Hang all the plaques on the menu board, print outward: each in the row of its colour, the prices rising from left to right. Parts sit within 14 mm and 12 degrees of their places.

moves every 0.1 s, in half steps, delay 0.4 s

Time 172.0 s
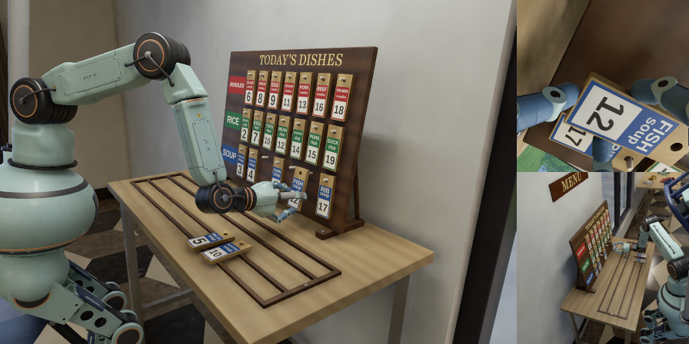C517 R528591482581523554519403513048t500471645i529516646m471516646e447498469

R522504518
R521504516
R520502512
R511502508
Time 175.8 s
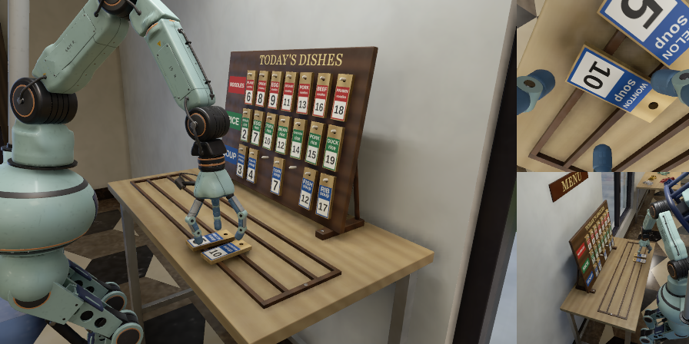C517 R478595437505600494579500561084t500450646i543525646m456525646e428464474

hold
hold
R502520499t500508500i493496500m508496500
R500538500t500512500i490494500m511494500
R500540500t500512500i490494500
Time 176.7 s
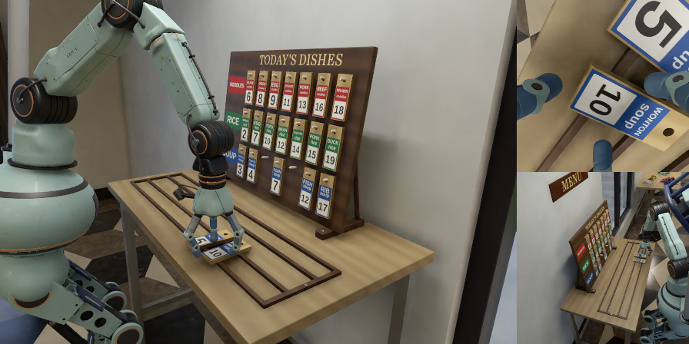C517 R477602437500600501579500561069t500458646i537521646m463521647e432472468

Rt500515496i481489493m520489493
Rt500513496i481490493m519490493
hold
hold
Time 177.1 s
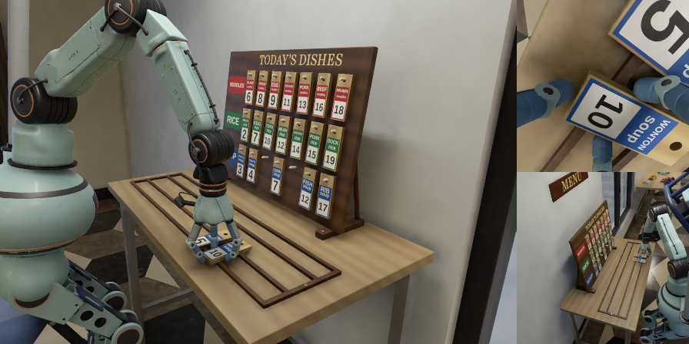C517 R477606437500600501579500561054t500466646i531518646m470517646e434475467

R501480502496500497500m518492493
R502460508489500492500
R513446529478498479500
R524444553470496466500
R535452574474494457500
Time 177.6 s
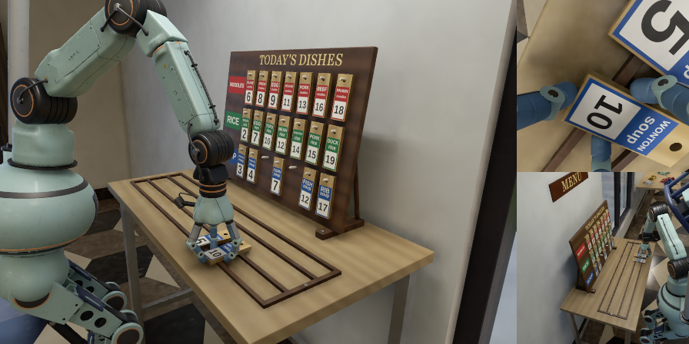C517 R477606437500600500579500561049t500469646i530516646m471515646e434475467

R540466579482492455500
R533482562493492463500i481492493
R525492546503494474500
R522496538507496479500
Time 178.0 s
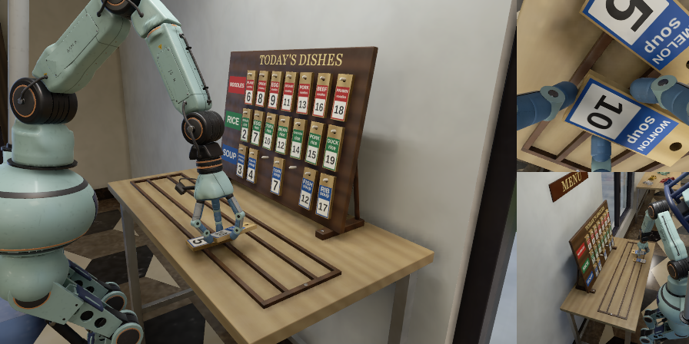C517 R480596442514598486578498563048t500469645i530516646m471515646e429464477

R521496537507496479500
R524496544510496475500i481493493m519493493
R533496557519494466500
R541498569529492461500
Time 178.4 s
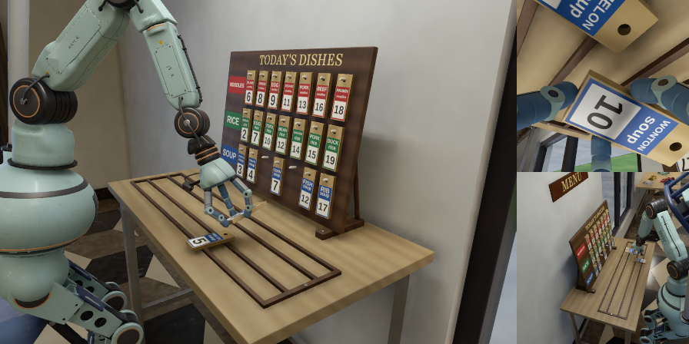C517 R488591456542589481571480567048t500469645i530516646m471515646e426459486

R544500570538490461500
R541502564543490465500
R543504563548490467500
R543506559551488472500
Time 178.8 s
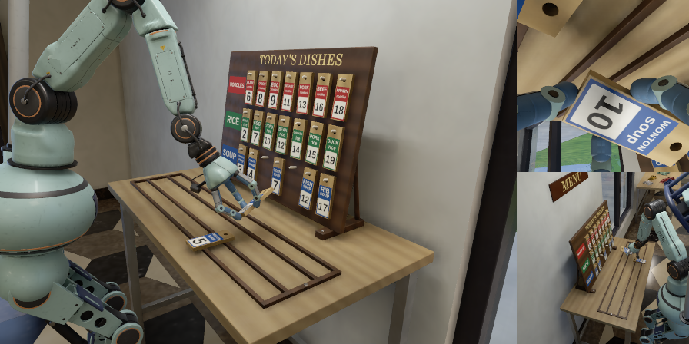C517 R494590465558581489564463567048t500470645i530516646m471515646e427460488

R541508555554486473500
R543508550555484475500
R546510546554480478500
R539510537544480480500
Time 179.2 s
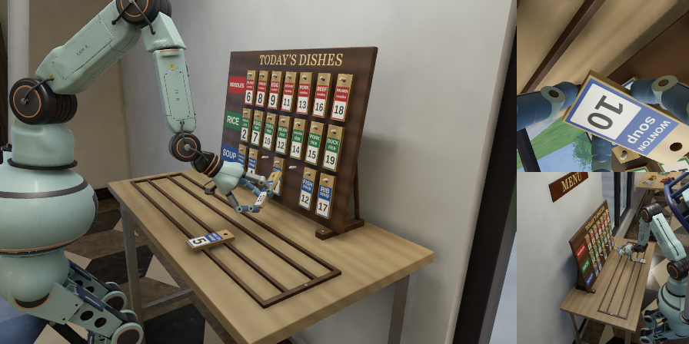C517 R505590482578559518544426551048t500470645i530516646m471515646e434468485

R526508521529486487500
R514504511516492492500i480493493m519494493
R506502504
hold
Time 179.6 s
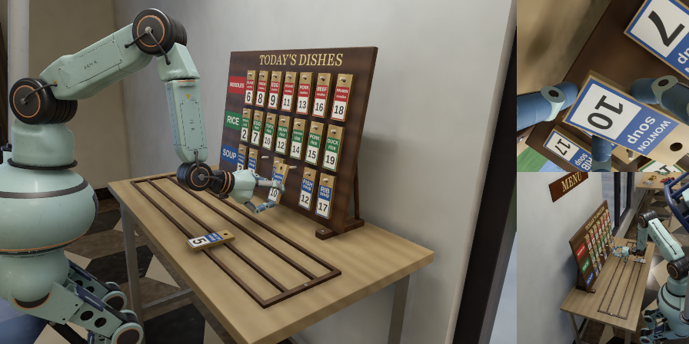C517 R515591494582532547525406522048t500470645i530516646m471515646e444485480

hold
hold
hold
R509502504502500499500
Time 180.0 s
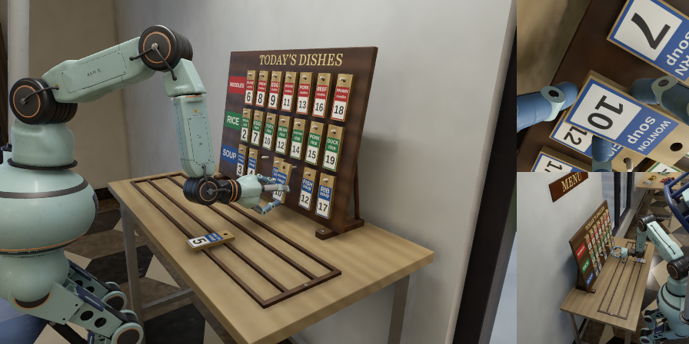C517 R518591497581523554519403513048t500470645i530516646m471515646e447494478

R516502510
R521504514
R523504515
R523504515t500509497i480494493m520494493
R518502513
R511502508
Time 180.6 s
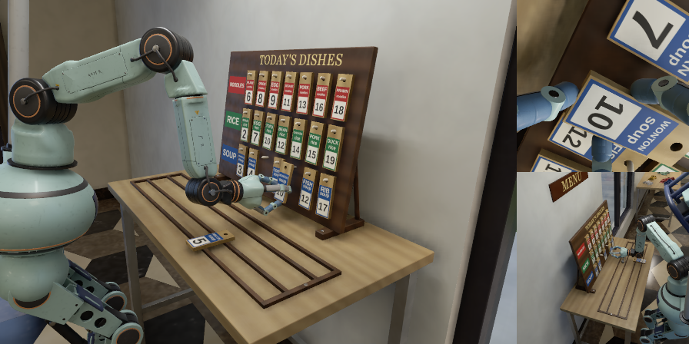C517 R520591498581522554519403512048t500470645i530516646m471515646e448495478

hold
hold
hold
hold
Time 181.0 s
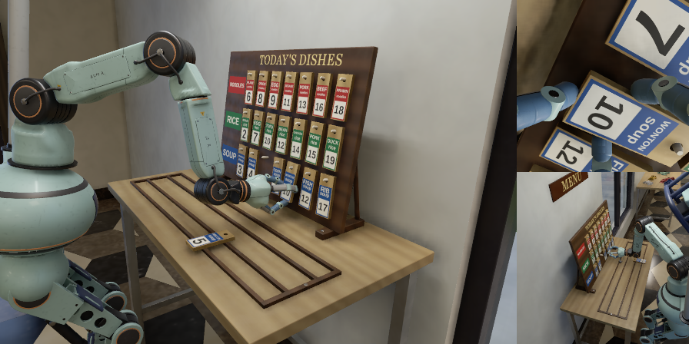C517 R524592501581522554519403512048t500470645i529516646m471515646e449496481

Rt500507497i485495495m515495495
R497498499t500502499i494498499m505499499
R496498497t500499500i501500500m499500500
R494500496t500497500i503502500m498501500
R483498488t500495500i504502500m496502500
R470496481496502500500t500481501i514509500m486509500
R459492471478510509500t500483501m487509500
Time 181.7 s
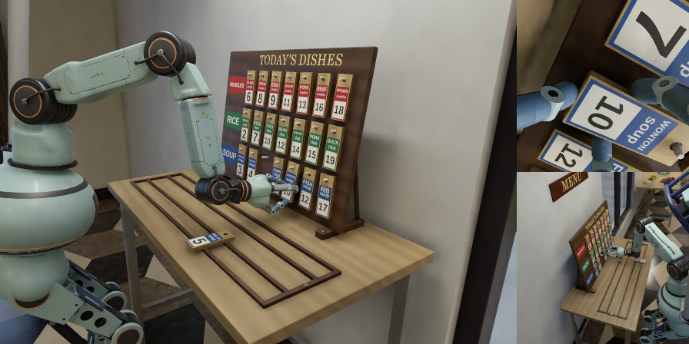C517 R525592501581522554519403512049t500470645i530517646m471516646e449496481

R451488464461520520500i509506500m491507500
R444486461450522525500
R441490458446520527500
R441492454447516529500
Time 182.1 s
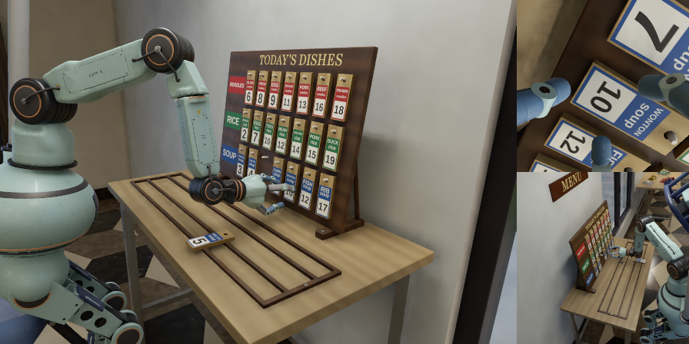C517 R521592499581523553519403514061t500463646i535519646m466518646e448495480

R437490451447514533500
R435492447451510536500
R436494445454510539500
R435496443461510542500
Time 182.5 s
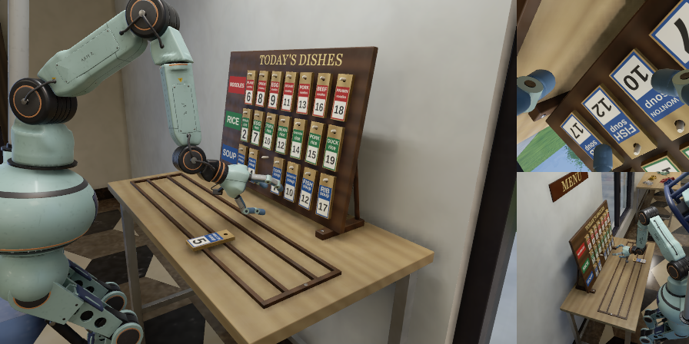C517 R508590488581553526540419543084t500450646i544525646m457525646e439476485

R435498441470510547500
R434500439480510550500
R435502438487510549500
R452504448494510537500
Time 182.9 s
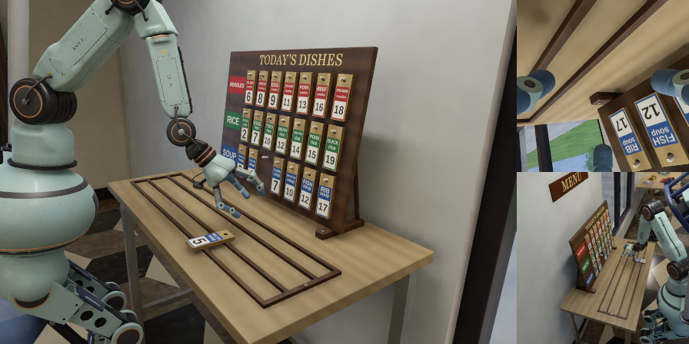C517 R493589476564577497561451562084t500450646i544525646m457525646e428461490

R470506468501506524500
R481504476506504517500
R483504479510504515500
R482506478508504516500
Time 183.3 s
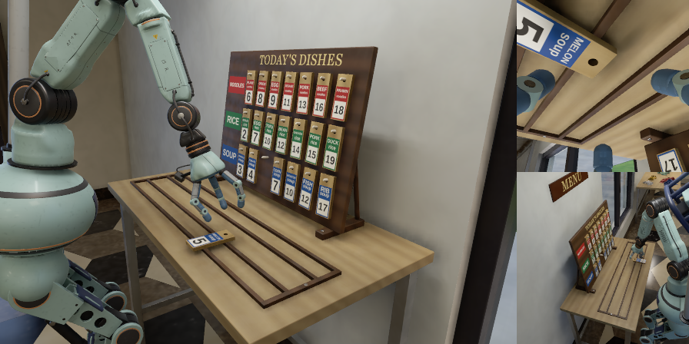C517 R478590463535592483576483562084t500450646i544525646m457525646e421455490

R480508479505504515500
R481506480504506513500
R481506480505506515500
R480512479509504518500
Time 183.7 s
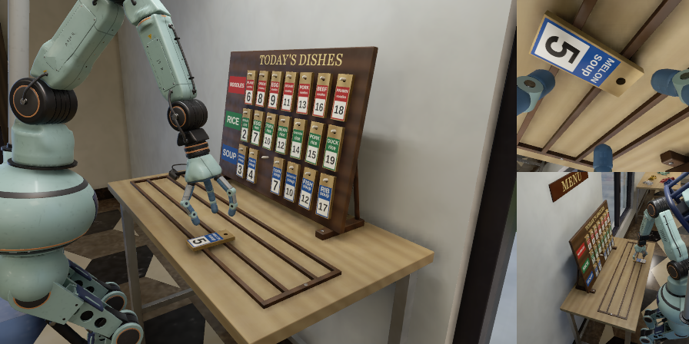C517 R474591459522597487580490559084t500450646i544525646m457525646e421455487

R479528477517506521500
R483532479519506520500
R491520487513502512500
hold
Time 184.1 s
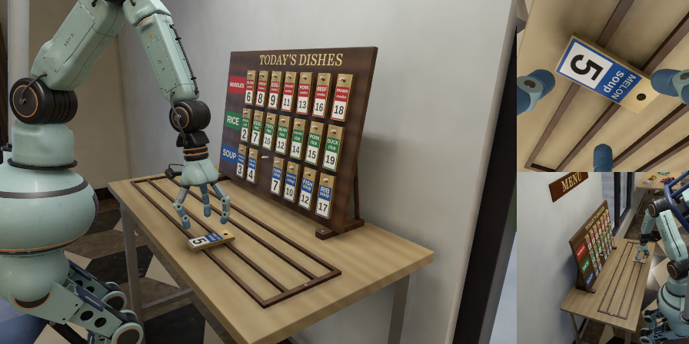C517 R469592455510599490583497556084t500450646i544525646m457525646e423456484

R498500501500500500500
hold
R501508502t500510500i491495500m508495500
R501526502t500512500i489494500m510494500
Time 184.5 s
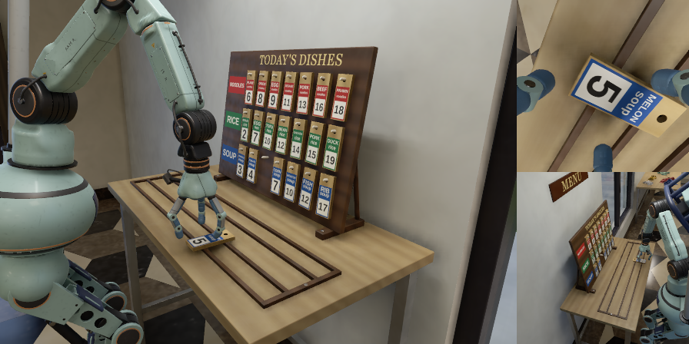C517 R466597451500600501585500553084t500450646i544525646m457525646e427462477

R500536500t500512500m510494500
R500536500t500512500i490494500m510494500
R500528500t500501500i499499500m501499500
R500518500t500505499i492496499m507496499
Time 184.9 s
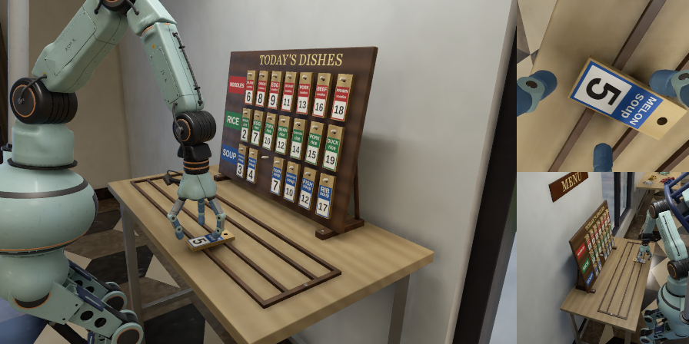C517 R466599452500600501585500553077t500454646i541523646m460523646e427462477

R500508500t500501500i498499500m502499500
Rt500509499i490495498m510495498
Rt500513497i484491495m516491495
R500502500t500515495i480489492m520489492
